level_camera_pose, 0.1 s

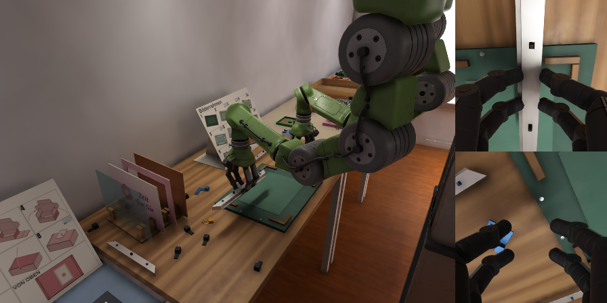R 286 576 1122, 0 100 0, -90 0 -44, 40, tips 18 -28 147, 18 28 147, -18 28 147, -18 -28 147. L 32 568 874, 3 100 -4, -77 5 63, 14, tips 18 15 146, 18 -15 146, -18 -15 146, -18 15 146. Base. Camera 668, -2 44 90, 100 3 0
R571644530500600500410500456040t500500500i500500500m500500500r500500500 L508642469503600496423505563014t500500500i500500500m500500500r500500500 B500500500

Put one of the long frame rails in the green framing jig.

L512643483503600497421504561000t500479490i500530484m500529484r500470484
